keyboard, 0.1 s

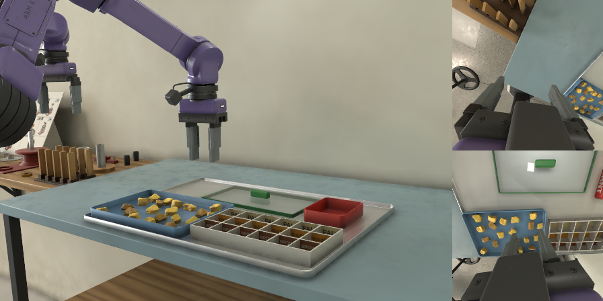R -54 187 1029, -1 100 0, 88 1 -48, 41. L -454 97 1299, 0 100 0, 95 0 -33, 94. Base. Camera 327, -1 17 99, 100 3 0

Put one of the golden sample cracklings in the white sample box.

R> d3 f13 s1 e1 x3
